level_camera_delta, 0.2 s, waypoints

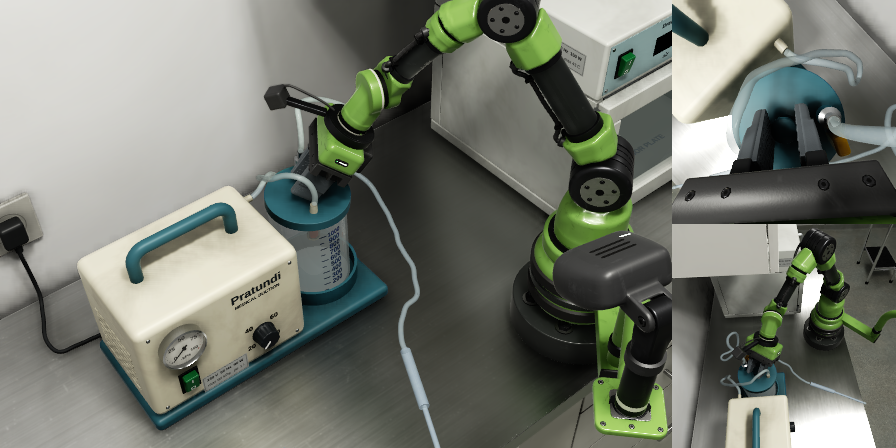R -76 834 933, -55 83 -1, -4 -1 100, 24. Camera 1048, -3 70 71, 100 4 0

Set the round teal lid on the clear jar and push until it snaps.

R500503499499500499476
